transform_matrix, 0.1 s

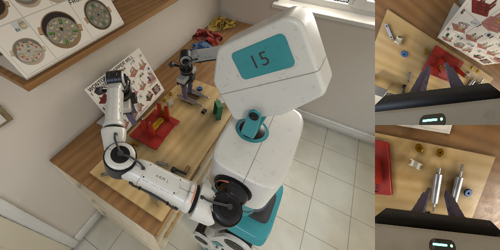R 514 -353 934, 0 -9 -100, -1 -100 9, 47. L 572 29 1062, 10 -19 -98, 62 -76 21, 49. Base. Camera 32 453 1773, 33 -55 -77, -86 -52 0
right matrix: 1.000 -0.005 0.002 0.514 -0.005 -0.996 -0.092 -0.353 0.003 0.092 -0.996 0.934; gripper: 0.047
left matrix: 0.778 0.620 0.100 0.572 0.627 -0.756 -0.189 0.029 -0.042 0.210 -0.977 1.062; gripper: 0.049
base: 0.000 0.000 0.000

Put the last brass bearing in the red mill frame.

right matrix: 1.000 -0.005 0.002 0.514 -0.005 -0.996 -0.093 -0.353 0.003 0.093 -0.996 0.934
left matrix: 0.574 0.806 0.145 0.574 0.802 -0.518 -0.297 0.044 -0.164 0.287 -0.944 1.040
